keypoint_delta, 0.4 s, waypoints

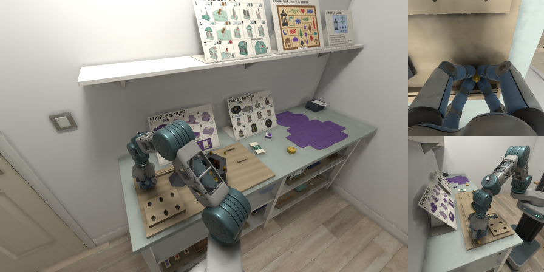R -296 716 570, -8 100 6, -94 -9 31, 11, tips 0 -15 158, 16 0 158, 0 15 157, -15 0 157. Base. Camera 754, 0 58 81, 100 0 0

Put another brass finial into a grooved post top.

R502482499489499504510501497t500506497i492500496m500491496r509500496 B500500500
